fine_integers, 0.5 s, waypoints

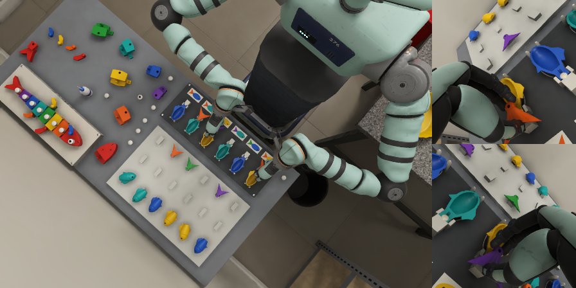R 466 -72 848, 1 3 -100, 100 6 2, 19, tips 13 20 105, 21 51 106, 5 53 106. L 463 145 849, 0 -3 -100, -100 -2 0, 21, tips 12 -20 105, 20 -53 106, 5 -53 105. Base. Camera 569 23 1838, -7 -6 -100, -67 74 0
46618,-7193,84829,-21532,-22757,-455,1939,1303,1988,10456,2083,5055,10586,501,5319,10563,46286,14471,84876,22273,-21834,328,2077,1222,-1960,10453,1974,-5323,10562,529,-5272,10492,0,0,0

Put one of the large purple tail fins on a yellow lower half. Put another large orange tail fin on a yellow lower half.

46666,-7198,83809,-21536,-22766,-468,450,1376,3052,10220,1952,4513,10427,499,4759,10336,46285,14490,83799,22271,-21834,336,652,1355,-3001,10248,1875,-4787,10419,524,-4906,10395,-26,4,0
